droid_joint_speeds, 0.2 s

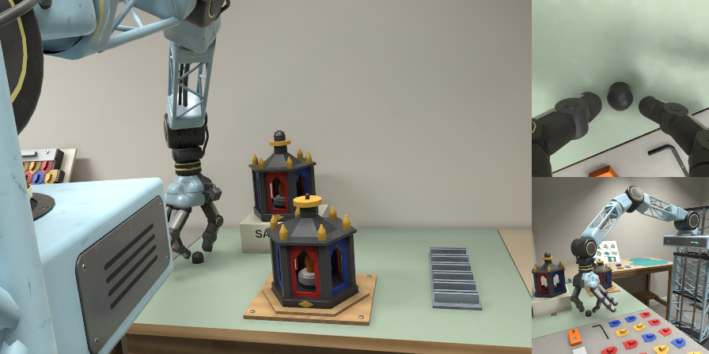R joints 9 73 30 63 -35 53 -116, 906 79 39, -1 1 -100, -77 64 1, 36, tips 0 -30 176, 30 123 158, 0 28 178, -30 122 159. Torso joints 676. Camera -205 -253 423, 97 13 -20, 12 -99 -8

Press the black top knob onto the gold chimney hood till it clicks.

[-0.01, 0.03, -0.01, -0.01, -0.01, -0.02, 0.00, 0.82, 0.000, 0.007, 0.000, 0.000, 0.000, 0.000, 0.000, -0.007, 0.000, 0.000, 0.000, 0.000, 0.000]
